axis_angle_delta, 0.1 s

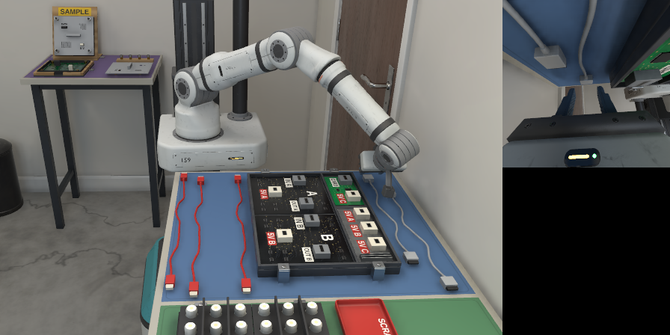R 415 460 860, -77 6 -63, -7 -100 -1, 41. Base. Camera 1584 -26 1460, -89 12 -44, 12 99 2

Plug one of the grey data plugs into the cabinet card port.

position: -0.2 0.0 -0.4; rotation: -0.01 0.02 -1.00 0.5
base: 0.0 0.0 0.0
